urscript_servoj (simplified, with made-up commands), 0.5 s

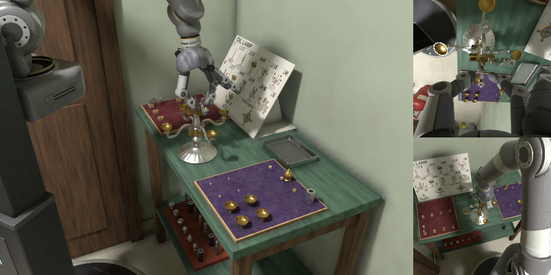R joints 45 30 14 124 -42 30 22, 424 -281 210, 0 -15 -99, 84 -54 8, 26, tips 0 -25 176, 30 122 159, 0 24 178, -30 121 160. Torso joints 914. Base. Camera -516 -772 712, 77 38 -51, 44 -90 -1
servoj([0.7914, 0.5264, 0.2383, 2.1618, -0.7275, 0.5240, 0.3851])
rq_move(212)
set_thumb([0.000, -0.025, 0.176])
set_index([0.030, 0.122, 0.159])
set_middle([0.000, 0.024, 0.178])
set_ring([-0.030, 0.121, 0.160])
set_torso([0.914])
set_base([0.000, 0.000, 0.0000])

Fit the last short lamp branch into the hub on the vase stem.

servoj([0.8131, 0.4949, 0.2592, 2.1631, -0.7081, 0.5565, 0.3441])
set_thumb([0.000, -0.026, 0.176])
set_index([0.030, 0.126, 0.156])
set_ring([-0.030, 0.124, 0.158])
set_base([0.000, 0.000, -0.0003])
